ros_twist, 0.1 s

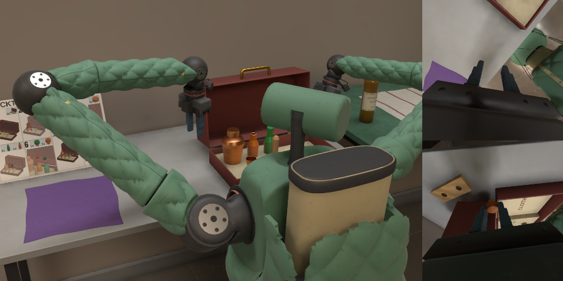R 698 -532 126, -5 40 -91, -99 -14 0, 24. L 515 93 243, 0 0 -100, -94 -33 0, 40. Base. Camera -876 643 956, 82 -36 -45, -40 -92 0

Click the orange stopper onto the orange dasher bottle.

right_twist: {linear: {x: -0.202, y: 0.069, z: 0.060}, angular: {x: 0.09, y: 0.01, z: -0.52}}
right_gripper: {position: 0.000}
left_twist: {linear: {x: 0.000, y: 0.000, z: 0.000}, angular: {x: 0.00, y: 0.00, z: 0.00}}
left_gripper: {position: 0.040}
cmd_vel: {linear: {x: 0.000, y: 0.000}, angular: {z: 0.00}}
